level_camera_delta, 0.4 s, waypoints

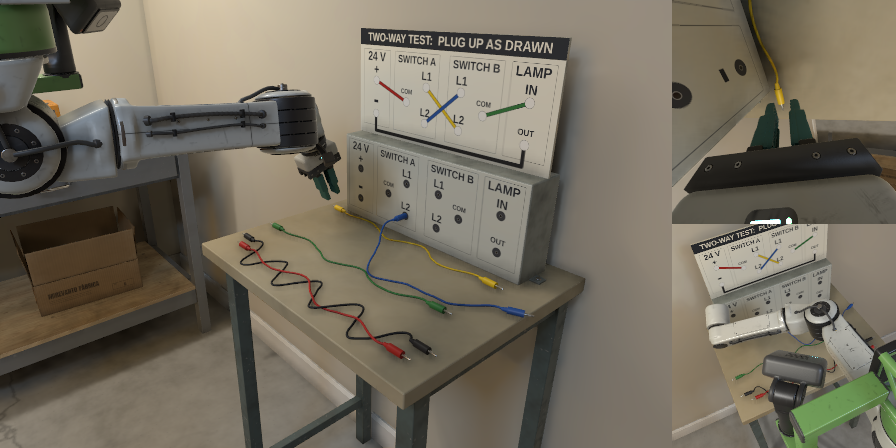R -22 438 1208, 27 93 24, -77 36 -53, 19. Base. Camera 499, -1 40 92, 100 2 0

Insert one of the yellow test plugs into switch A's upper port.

R520543514501496499501 B500500500
